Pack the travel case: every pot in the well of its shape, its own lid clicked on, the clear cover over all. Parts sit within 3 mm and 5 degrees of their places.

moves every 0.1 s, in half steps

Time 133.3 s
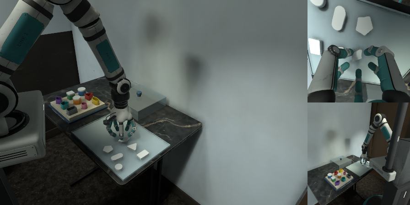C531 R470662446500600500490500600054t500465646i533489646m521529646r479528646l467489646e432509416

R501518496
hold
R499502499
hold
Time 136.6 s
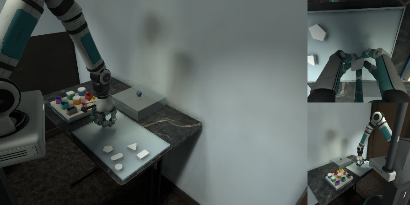C531 R445659464501600500520500598028t500481646i525491646m511516646r484523646l474491646e417506425

R410486563500528503500r507487493l514506493
R410486566501528501500
R410486566501528501500
R410486566501528501500
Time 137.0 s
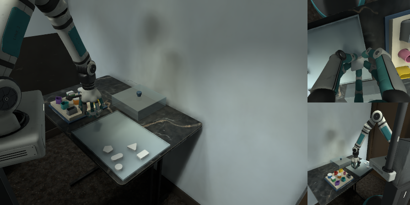C531 R425656479501600500540500592028t500481646i525491646m511516646r484523646l474491646e407506430

R409486565501528501500
R409484565501528501500
R412484565501528501500
R412486565501528501500
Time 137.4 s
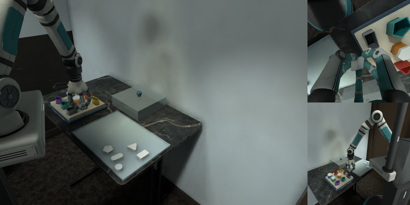C531 R406653493501600500558500581028t500481646i525491646m511516646r484523646l474491646e396507435

R410486566501528501500
R410486566501528501500
R412484565501528501500
R413486563501528501500
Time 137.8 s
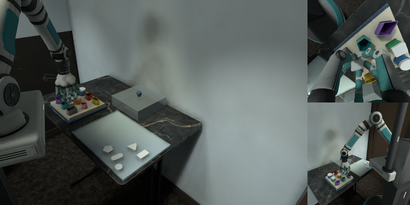C531 R387651507501600500574500567028t500481646i525491646m511516646r484523646l474491646e387511440

R414488562501526501500
R421496555501524501500
R434504547501520501500
R454516533500516500500i487503494r506487494l514507493
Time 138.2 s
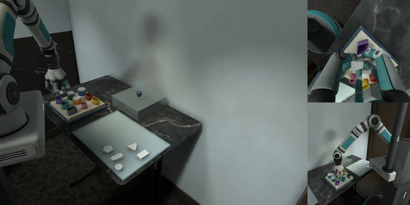C531 R370650519501600500585500553028t500481646i525491646m511516646r484523646l474491646e380517446

R472524520500512500500
R487524507501508501500
R496518501
hold
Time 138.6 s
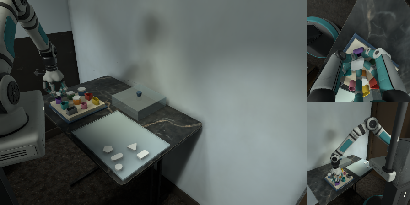C531 R366655522500600500588500547028t500481646i525491646m511516646r484523646l474492646e377521449

R501502499
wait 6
R501498499
Ri487504495r506486494
hold
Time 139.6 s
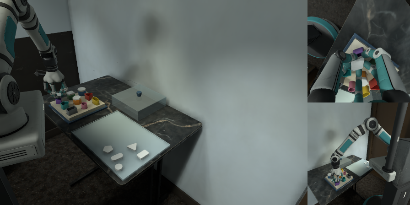C531 R366655523500600500588500547028t500481646i525491646m511516646r484522646l474492646e378521450

hold
R500500497
R499504499500500503500
R497508497
R499508499
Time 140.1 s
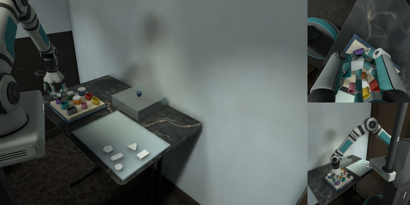C531 R366657522499600500588501547028t500481646i525491646m511516646r484522646l474491646e378522450

R499506499
R501506499
R501508499
R501508499
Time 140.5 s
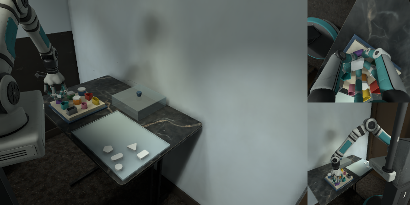C531 R366658523499600500588501547028t500481646i525491646m511516646r484522646l474491646e378523451

R500508497
R500508497
R500510497
R500514497
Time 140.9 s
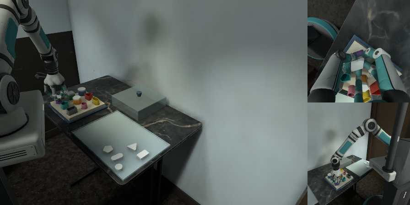C531 R366659523499600500588501547028t500481646i525491646m511516646r484522646l474491646e377524452

R500516497
hold
Ri487505494r509488494l515505494
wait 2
R500506497
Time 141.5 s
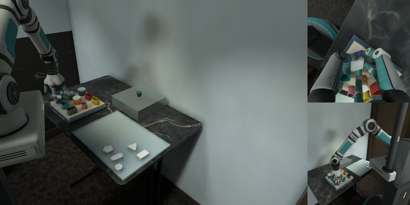C531 R366660523499600500588501547028t500481646i525491646m511515646r484522646l474491646e377524452

R499500499499502501500
R499500499
Rt500507497i490503496m494491495r507491496l511504496
R500500497t500502499i496501499m498497499r502497499l504501499
Rt500499500i501500500m501500500r500501500l500500499
Rl500500499
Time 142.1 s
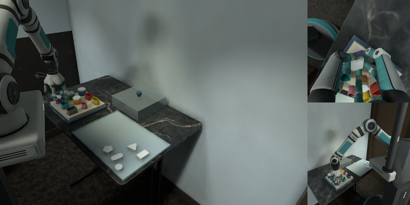C531 R365660523499600500588501547031t500479646i526491646m512517646r483524646l472491646e377524452

Rm500500499r500500499l499500500
Rt500499500i501500500m500501500r499500500
Rt500497500i503499500m502503500r498502500l497499500
Rt500490500i507498500m506508500r495506500l493498500
Rt500489500i508498500m507509500r494507500l492498500
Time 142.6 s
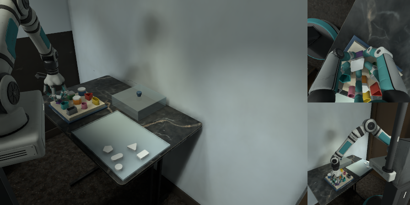C531 R365660523499600500588501547042t500473646i531490646m515521646r480528646l468489646e377524452

Ri505499500r497505500l495499500
Ri501500500r499501500l499500500
Rr501499500l502501500
Ri498500500r501498500
Rr502498500l503501500
Rr502497500
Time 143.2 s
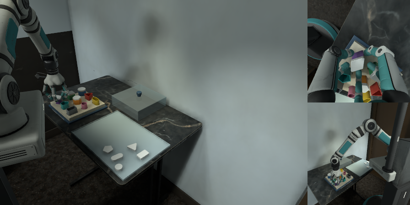C531 R365660523499600500588501547051t500467646i532489646m519527646r480528646l468490646e377524452

hold
R501494499
R501476499
R501458496501498499500
R513454484500496497500
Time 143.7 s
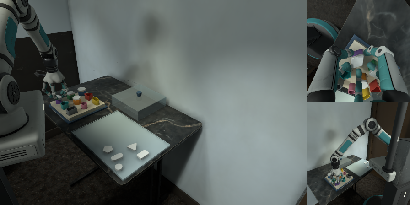C531 R366655523499600500588501547050t500467646i532489646m519527646r480527646l468490646e378521450

R528460469499492499500
R549474447500490500500
R564486431500488500500m500499500l501500500
R571498424500486500500i499501500m499499500r501499500l502500500
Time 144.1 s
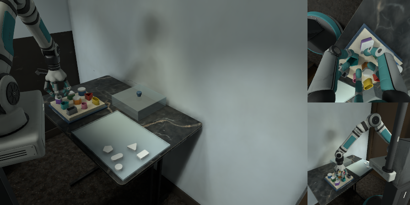C531 R375650513499600500585500553050t500467646i532489646m519527646r480527646l468490646e382513442

R573504423500486500500t500504499i494502498m496494498r504495498l507502498
R574506421499486499500t500501500i499501500m500500501r501499500l501500500
R574504421500486497500t500502499i497501499m498497499r502498499l503501499
R574504421501484499500t500499501i501500501m502502501r499502501l497499501
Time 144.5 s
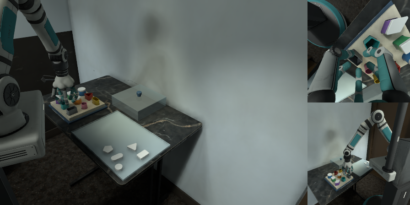C531 R391651497500600500579500562044t500469646i529491645m518524646r483524645l472491646e390506435

R576506420500484500500
R576506420499486499500
R574506421499486499500
R573504420499486499500m500501500
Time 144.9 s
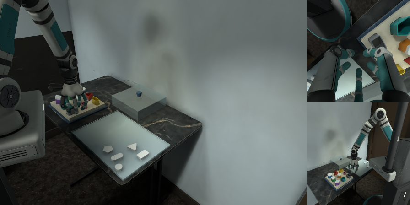C531 R407652480499600500571500570047t500468647i530490646m519525646r482526646l470490646e397502428

R573506420499486499500
R574504421499486499500
R576506420499486499500
R576506420501486499500
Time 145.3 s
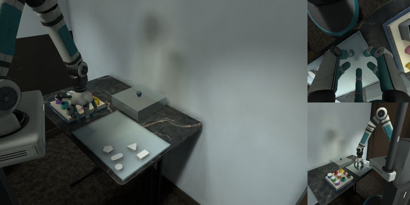C531 R423654463499600500563500577048t500468647i530490646m519526646r482526646l470490646e405500421

R573506420500486500500
R573504420499486499500
R574504421499486499500
R573506423500486497500
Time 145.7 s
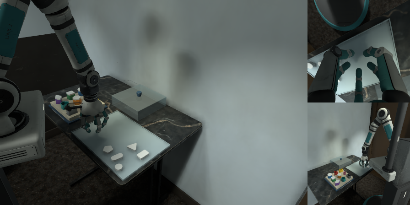C531 R439655446499600500555500584048t500468647i530490646m519526646r482526646l470490646e414499414

R570510426500486497500
R562514434499488499500
R552520444499490499500
R536528460499492499500
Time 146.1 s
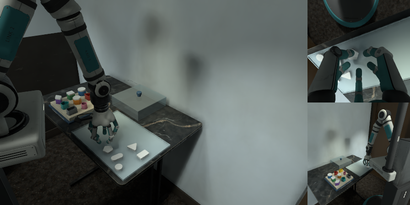C531 R452658432499600501547500588048t500468647i530490646m519526646r482526646l470490646e423501409

R521532476
R510526490499498499500
R501516496
R499508499
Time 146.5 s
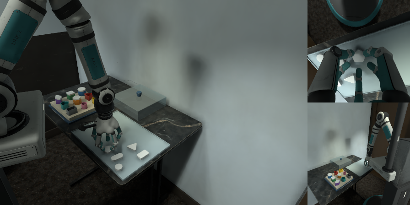C531 R455664430499600500544500590048t500468647i530490646m519526646r482526646l470490646e429505411

hold
hold
hold
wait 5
R499508496501498499500
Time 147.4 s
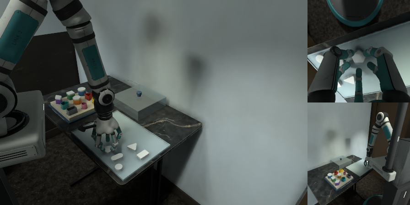C531 R455665430500600500545500590048t500468647i530490646m519526646r482526646l470490646e430505411

R499518496
R497524497
R499526499t500502500m499499500r500499500l501501500
R500520497t500505500i496501500m497496500r502497500l504502500
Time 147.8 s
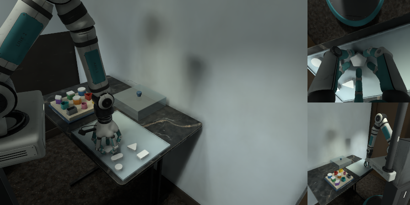C531 R455670429500600500544500590047t500469647i530490646m519526646r482526646l470490646e433508414

R500512497t500505500
Rt500505500m497496500r502497500l504501500
Rt500505500i496501500m497496500r502497500l504501500
Rt500500499m500499500r502497500l504501500
